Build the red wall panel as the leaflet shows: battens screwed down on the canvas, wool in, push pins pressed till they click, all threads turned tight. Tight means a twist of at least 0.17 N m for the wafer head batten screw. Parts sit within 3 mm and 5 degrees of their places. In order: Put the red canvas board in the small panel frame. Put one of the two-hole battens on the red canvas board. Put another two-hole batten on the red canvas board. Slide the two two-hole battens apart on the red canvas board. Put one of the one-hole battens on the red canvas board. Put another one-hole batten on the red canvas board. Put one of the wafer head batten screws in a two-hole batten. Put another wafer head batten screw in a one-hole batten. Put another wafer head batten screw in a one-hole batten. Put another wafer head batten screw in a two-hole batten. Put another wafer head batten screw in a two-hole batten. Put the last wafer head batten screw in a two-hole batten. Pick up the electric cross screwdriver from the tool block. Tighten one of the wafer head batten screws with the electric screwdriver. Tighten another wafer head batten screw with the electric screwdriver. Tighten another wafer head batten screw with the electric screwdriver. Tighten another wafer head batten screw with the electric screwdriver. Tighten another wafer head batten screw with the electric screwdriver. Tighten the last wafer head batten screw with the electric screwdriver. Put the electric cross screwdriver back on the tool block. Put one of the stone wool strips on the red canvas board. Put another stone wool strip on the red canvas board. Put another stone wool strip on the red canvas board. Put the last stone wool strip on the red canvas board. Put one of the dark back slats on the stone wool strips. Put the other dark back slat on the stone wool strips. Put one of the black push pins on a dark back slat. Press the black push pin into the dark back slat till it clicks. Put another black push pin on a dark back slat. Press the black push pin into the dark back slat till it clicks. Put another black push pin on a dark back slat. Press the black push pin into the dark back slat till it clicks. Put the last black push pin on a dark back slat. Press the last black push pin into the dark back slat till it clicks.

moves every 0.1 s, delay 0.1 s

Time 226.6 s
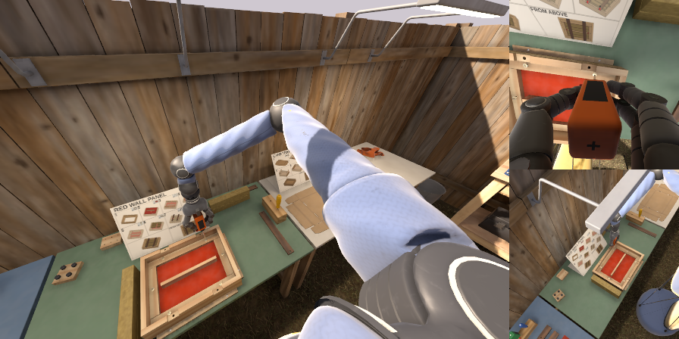C537 R432683376499600500583500556036t500471676i515529677m485529678e527550393

R458489474500502499500
R453491472500503500500e455499489
R452494470
R452495470500502500500
R456499471500502500500
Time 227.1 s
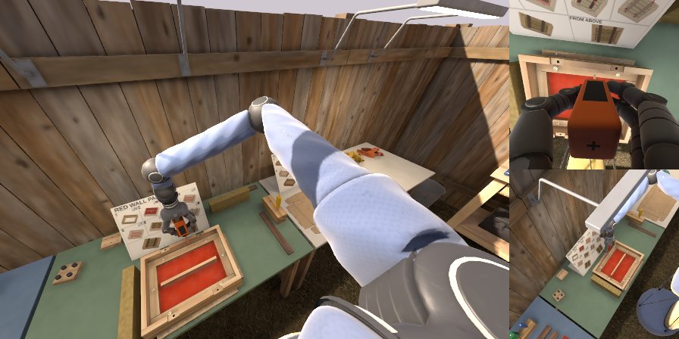C537 R410680363500600500585500553036t500471676i515529677m485529678e503551387

R457500472500502501500
R463502476501502501500
R470501481
R478500485500501500500
R483499489500501500500
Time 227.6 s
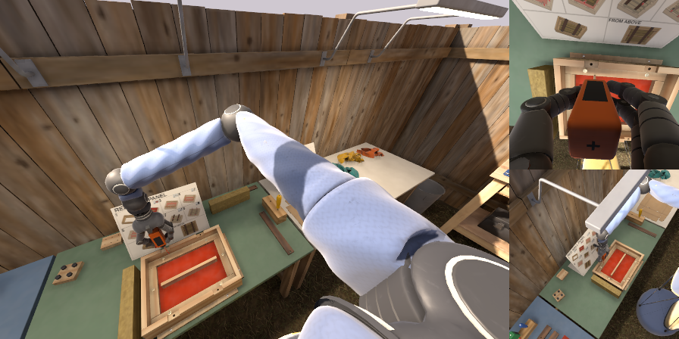C537 R391681351500600500587500550036t500471676i515529677m485529678e486554379

R489499492
R493499494
hold
hold
hold
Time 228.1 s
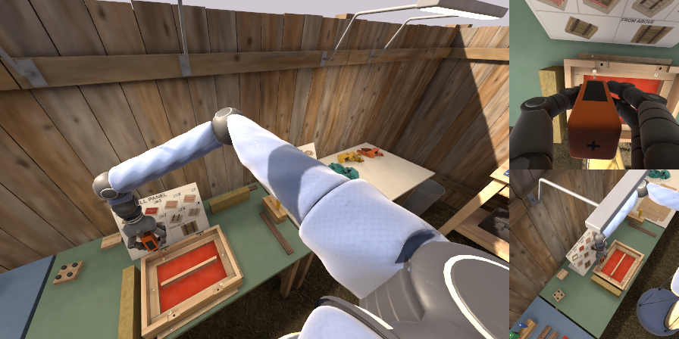C537 R387682348500600500587500549036t500471676i515529677m485529678e483555377

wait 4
R499499499
R498501500
R498503501
R498503501
R498503501
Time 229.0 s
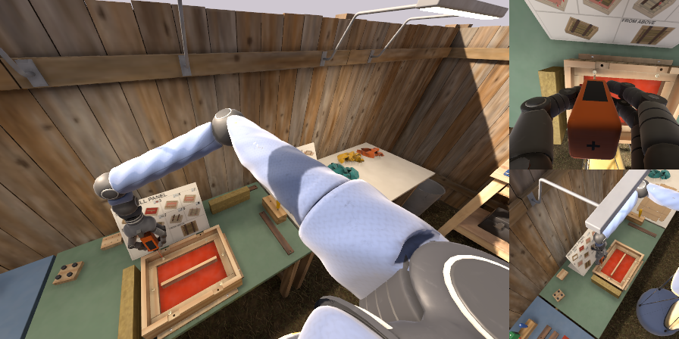C537 R386683349500600500587500549036t500471676i515529677m485529678e482556377

R497502501
R498502500
R499502499
R500503498
R500503498
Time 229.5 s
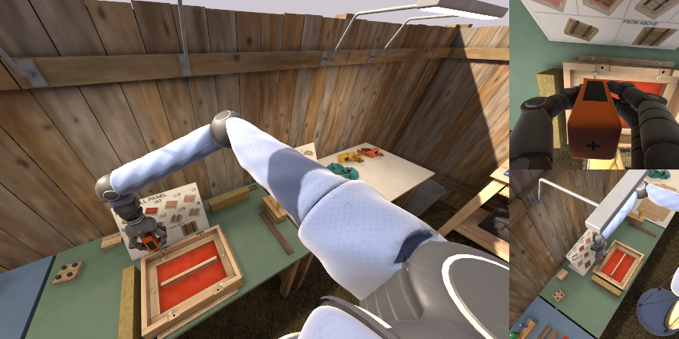C537 R386686350500600500587500549036t500471676i515529677m485529678e481558377

R500502498i500479493m500478492
R499502499
R499503499
R500504498
hold
